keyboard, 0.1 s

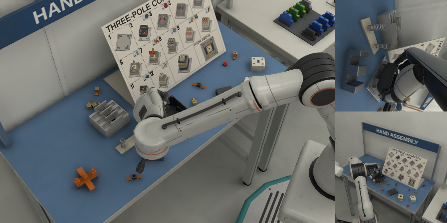R 0 1072 823, 55 67 50, -67 0 74, 61, tips 22 10 177, 21 120 178, 9 64 89, -14 61 80, -31 59 73. Base. Camera 1115, 0 79 62, 100 0 0

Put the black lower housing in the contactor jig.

> d1 f1 x15
